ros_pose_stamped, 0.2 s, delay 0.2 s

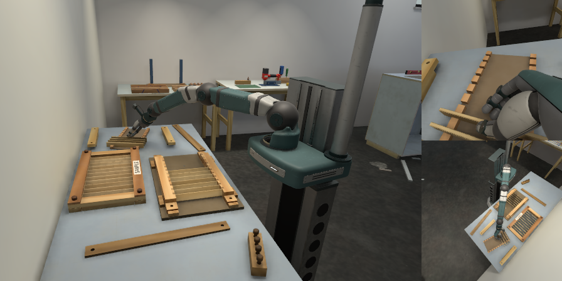R 487 -718 49, 72 -11 -69, -41 -86 -29, 13, tips 15 33 125, 22 60 126, 4 62 126. Base. Camera 741 774 617, -42 -83 -37, -90 43 5
pose: {position: {x: 0.4871, y: -0.7183, z: 0.0487}, orientation: {x: -0.883, y: 0.256, z: -0.390, w: 0.053}}
gripper: {position: 0.0133}
thumb: {thumb_x: 0.0155, thumb_y: 0.0327, thumb_z: 0.1248}
index: {index_x: 0.0215, index_y: 0.0604, index_z: 0.1258}
middle: {middle_x: 0.0040, middle_y: 0.0616, middle_z: 0.1256}
base: {forward: 0.0000, left: 0.0000, turn_left: 0.000}

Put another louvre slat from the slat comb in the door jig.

pose: {position: {x: 0.4866, y: -0.7184, z: 0.0418}, orientation: {x: -0.886, y: 0.252, z: -0.387, w: 0.052}}
gripper: {position: 0.0131}
thumb: {thumb_x: 0.0156, thumb_y: 0.0325, thumb_z: 0.1248}
index: {index_x: 0.0210, index_y: 0.0608, index_z: 0.1258}
middle: {middle_x: 0.0042, middle_y: 0.0619, middle_z: 0.1258}
